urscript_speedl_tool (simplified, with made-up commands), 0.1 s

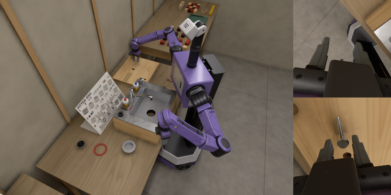R -108 1239 1569, 0 100 0, 92 0 -39, 40. L 94 996 547, 0 100 0, -20 0 98, 51. Base. Camera 1323, 0 76 65, 100 0 0

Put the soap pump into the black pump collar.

right: speedl(in_tool([0.001, -0.004, 0.012, -0.03, 0.00, 0.04]), a=5)
right: rq_move(146)
left: speedl(in_tool([0.000, 0.000, 0.000, 0.00, 0.00, 0.00]), a=5)
left: rq_move(117)
set_base([0.000, 0.000, 0.00])
